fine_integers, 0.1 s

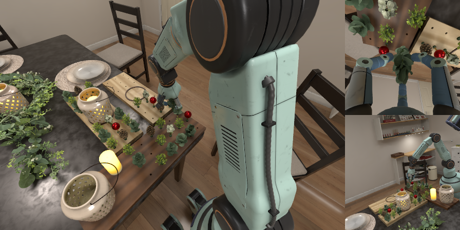R 413 -183 161, 8 -24 -97, 99 -11 11, 47, tips 0 -31 146, 26 15 146, -29 17 146. Base. Head -42 50. Camera 35 158 676, 48 -43 -76, -67 -74 0
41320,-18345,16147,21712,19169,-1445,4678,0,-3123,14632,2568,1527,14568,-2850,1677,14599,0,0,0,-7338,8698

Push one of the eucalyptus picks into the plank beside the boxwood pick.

45800,-15969,16003,20600,20347,-1126,3184,0,-1790,14176,1086,693,13967,-1213,719,13984,-17,20,0,-7338,8698
